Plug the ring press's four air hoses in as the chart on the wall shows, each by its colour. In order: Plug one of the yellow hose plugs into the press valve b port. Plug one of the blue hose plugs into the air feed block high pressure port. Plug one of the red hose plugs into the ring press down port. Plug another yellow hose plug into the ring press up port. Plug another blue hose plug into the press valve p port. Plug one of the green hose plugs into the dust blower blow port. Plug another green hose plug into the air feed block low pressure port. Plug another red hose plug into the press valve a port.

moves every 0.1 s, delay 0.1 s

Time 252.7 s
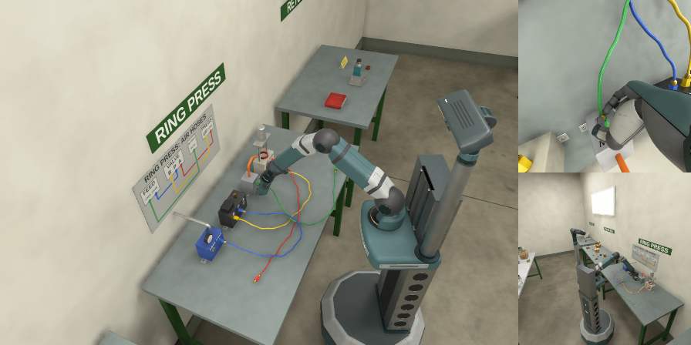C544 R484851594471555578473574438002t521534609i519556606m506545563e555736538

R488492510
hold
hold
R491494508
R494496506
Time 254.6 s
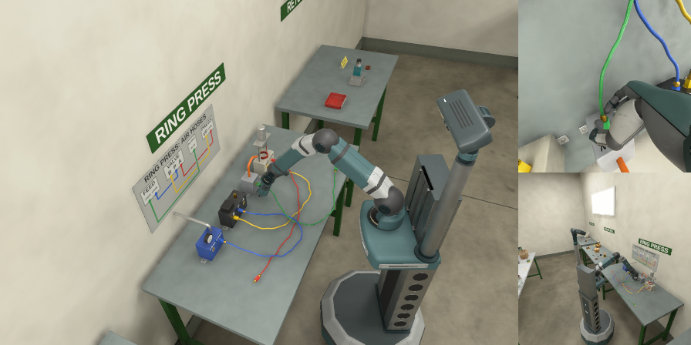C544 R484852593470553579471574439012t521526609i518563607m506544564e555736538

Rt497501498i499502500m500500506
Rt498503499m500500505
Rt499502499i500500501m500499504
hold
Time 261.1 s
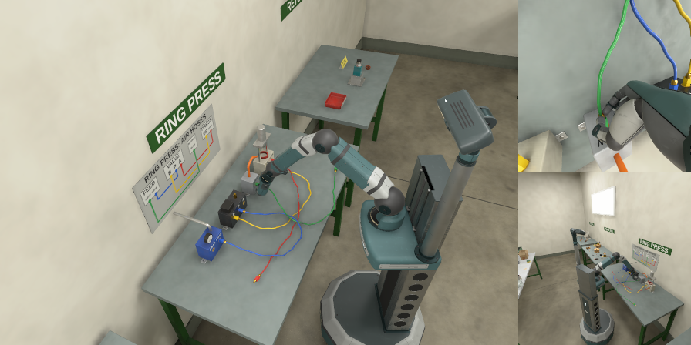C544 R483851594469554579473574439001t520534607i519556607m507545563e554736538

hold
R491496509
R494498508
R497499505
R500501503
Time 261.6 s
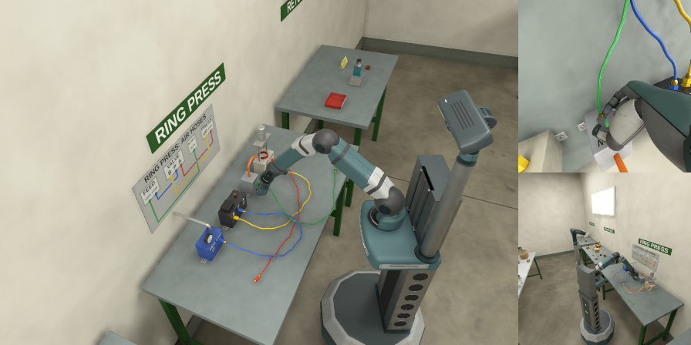C544 R483851594469553579472574439001t520534607i519556607m507545563e554736538

R502503501
R503504501
hold
hold
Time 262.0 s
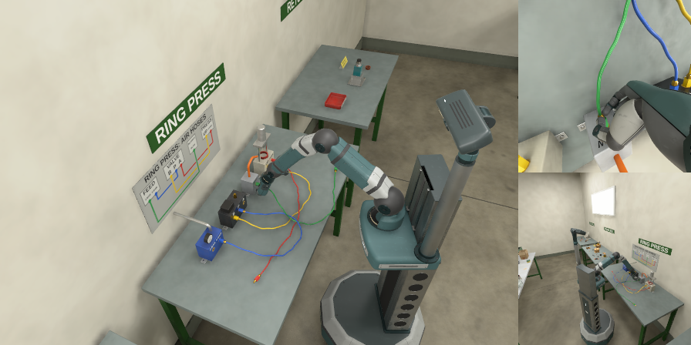C544 R483851594469552579472574440001t520534608i519555608m507545563e555735538

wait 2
R501503502t501516490i503486491
Rt501500500i500499500
Rt500498500i500502500
R501502501t500496500i499504500
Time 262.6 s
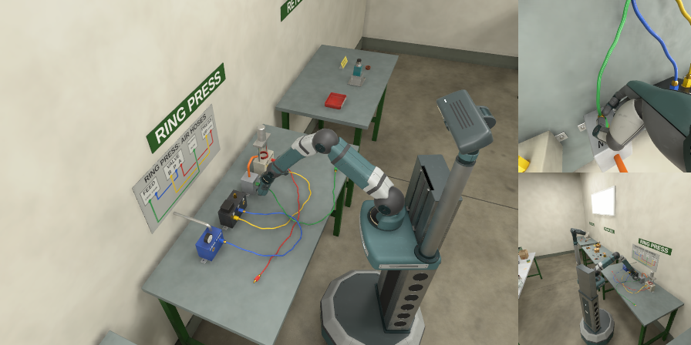C544 R483851594469553579472574439002t520533608i519555608m507545563e555736538

R504497493500499500500t500491499i499512499m500499503
R508490485t499490500i499513499m500499506
R514484481500500501500t498496499i499508500m500500506
R520483485499504503500t498501499i499502500m500500506
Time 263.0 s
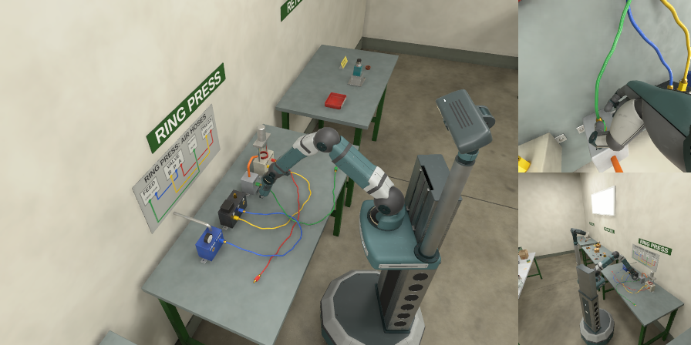C544 R486849590468553579472574439017t519524607i517568607m507544567e556733536

R531484498498511505500i500499500m500500505
R542484511497517507500m500499504
R548485518497520509500
R550486521497522510500
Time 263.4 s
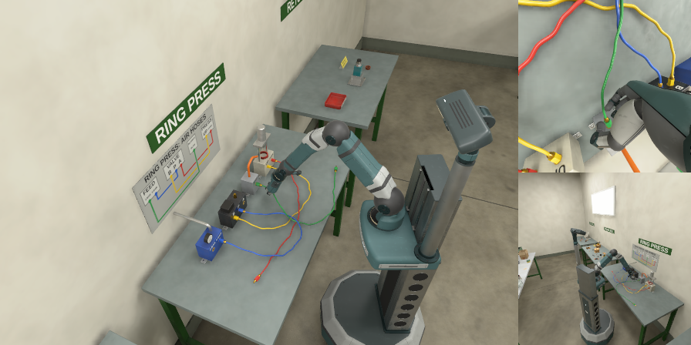C544 R500842591477553582456569443015t517526606i517568608m507543573e564724534

R550488521497522510500
R551490521497522510500
R551493522498523510500
R552496522498523511500
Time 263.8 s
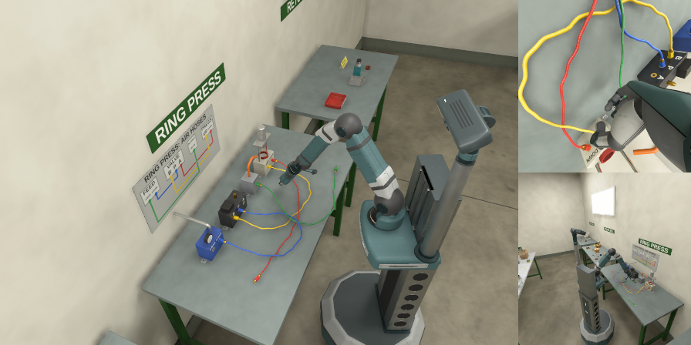C544 R520838599496555584431559458014t517526606i517568608m507543574e574717535

R552500522498523511500
R552502522498523511500
R552505522499523511500
R552508522499523512500
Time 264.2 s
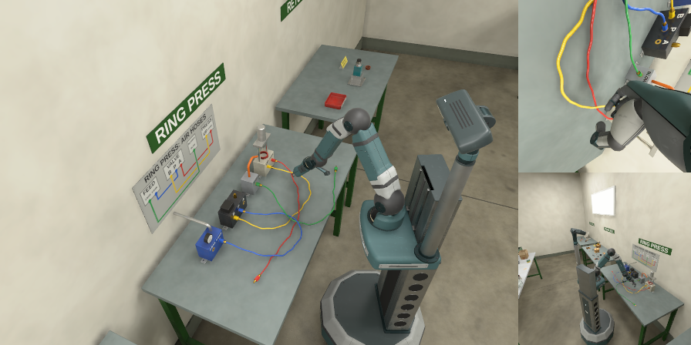C544 R541838609514558580412545483014t517526606i517568608m507543574e583715539

R551511522500523512500
R551514522500523512500
R551517521501522511500
R550519521501522511500
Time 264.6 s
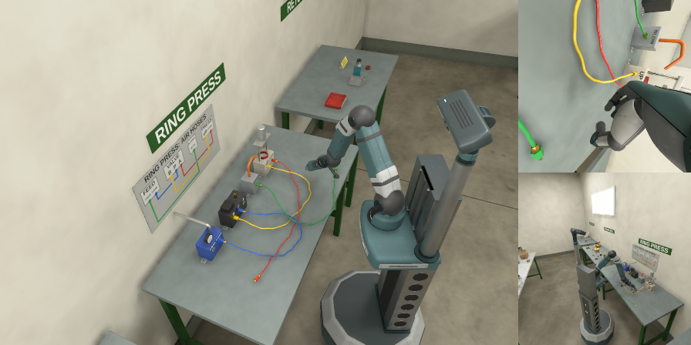C544 R562843617529563572405529513014t517526606i517568608m507543574e589717547

R548519520502521511500
R546518519502520511500
R539516515502516509500
R530512512502512507500
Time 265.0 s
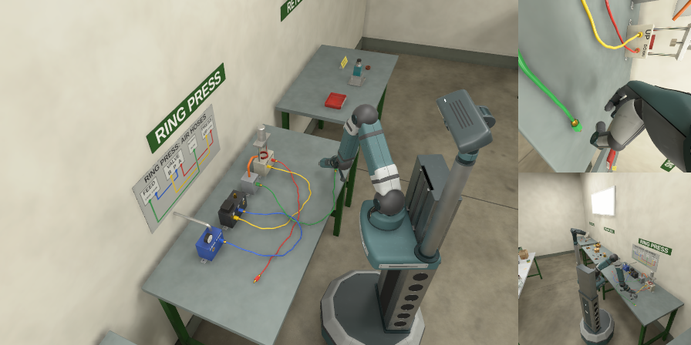C544 R581851626538568563410513541014t517526606i517568608m507543574e595723557

R517507506501507504500
R507502502
hold
hold
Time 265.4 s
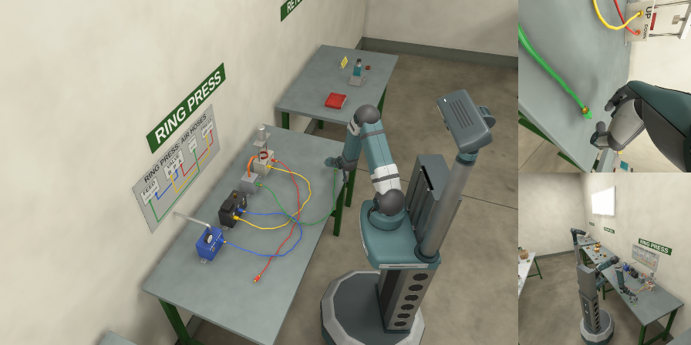C544 R587853628540569560413508549014t517526606i517568608m507543574e598727562

hold
R502509504
R503518507500500499500
R503521507
R501518505500500500500
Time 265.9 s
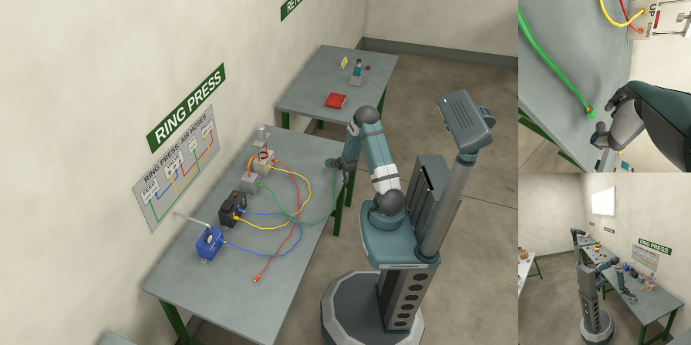C544 R587857629541569560413509549014t517526606i517568608m507543574e598730564

R501514503
R501511502
R500506501500500500500
hold
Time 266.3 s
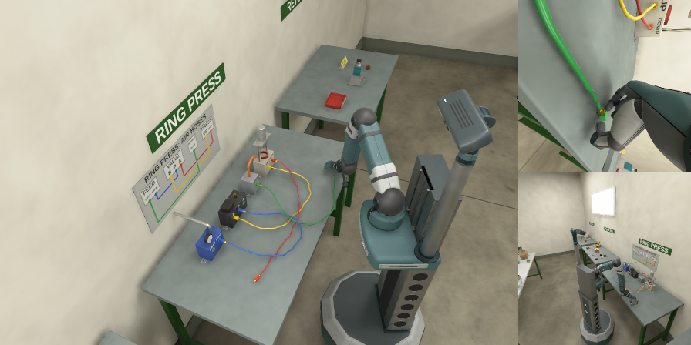C544 R588863631541569560413509549014t517526606i517568608m507543574e597736568

hold
Rt500504500i500496501
hold
Rt500504500i500495500
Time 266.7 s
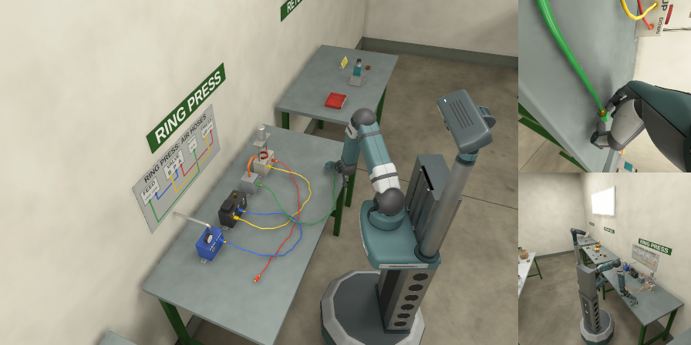C544 R588863631541569560413509549012t517528606i517566608m507543574e597736569

Ri500495500
Rt500502500i500495500
Rt500498500i500499500
Rt501508496i502491495m500500499
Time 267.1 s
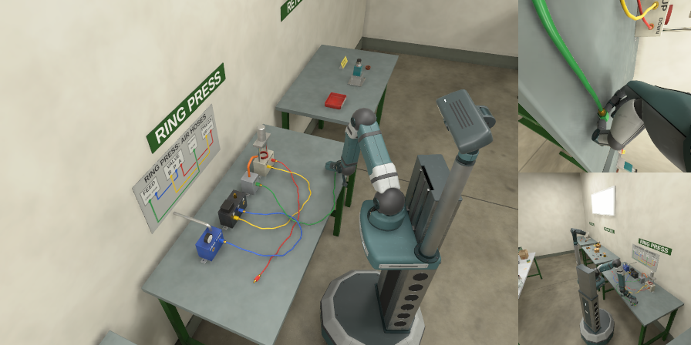C544 R588863631541569560413509549007t517530607i518562608m507543574e597736569

Rt502519490i504483489m500500497
Rt503526485i505478484m500500497
Rt503523486i505479485m500500497
R500501500t504525485i506476484m500500497
